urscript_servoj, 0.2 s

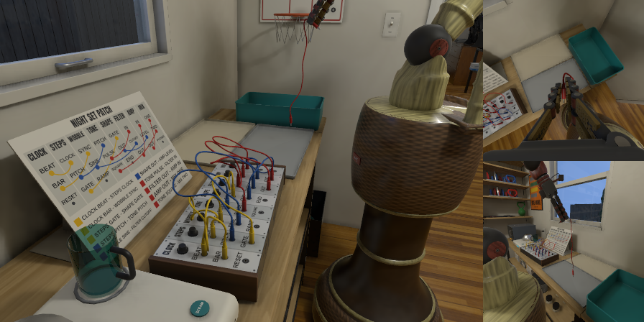R joints 2 -37 18 126 -27 53 -121, 365 -109 1295, 34 -37 -86, -74 -67 0, 8. Torso joints 286. Base. Camera 687 1012 1318, -7 -90 -42, -100 8 0
servoj([0.0285, -0.6435, 0.3186, 2.2047, -0.4675, 0.9312, -2.1179])
rq_move(239)
set_torso([0.286])
set_base([0.000, 0.000, 0.0000])

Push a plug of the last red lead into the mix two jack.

servoj([0.0119, -0.6396, 0.3343, 2.2158, -0.4836, 0.9112, -2.0828])
rq_move(254)
set_base([0.000, 0.000, 0.0002])
